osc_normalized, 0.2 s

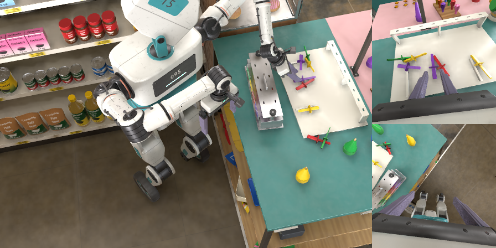R 373 14 367, 0 0 -100, 0 -100 0, 128. L 303 571 58, 33 49 -80, 84 -55 1, 38. Base. Camera 964 -540 1728, -42 29 -86, 64 76 -6

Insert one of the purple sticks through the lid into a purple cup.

[0.000, 0.000, 0.000, 0.000, 0.000, 0.000, -1.00, 0.020, 0.025, -0.104, -0.003, -0.010, 0.000, 0.40, 0.000, 0.000, 0.000]
